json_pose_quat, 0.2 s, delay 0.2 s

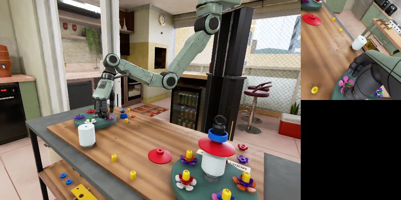R 683 86 79, -10 -15 -98, 57 80 -18, 41, tips 19 26 149, 31 86 150, 8 86 150, -13 49 79. Base. Camera 725 826 345, -33 -91 -26, -94 33 3
{"arm": {"position": [0.683, 0.086, 0.079], "rotation": [0.026, -0.302, -0.949, 0.085], "gripper": 0.041, "thumb": [0.019, 0.026, 0.149], "index": [0.031, 0.086, 0.150], "middle": [0.008, 0.086, 0.150], "ring": [-0.013, 0.049, 0.079]}, "base": [0.000, 0.000, 0.000]}

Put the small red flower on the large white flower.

{"arm": {"position": [0.619, 0.136, 0.092], "rotation": [0.027, -0.337, -0.938, 0.074], "thumb": [0.020, 0.026, 0.149]}}
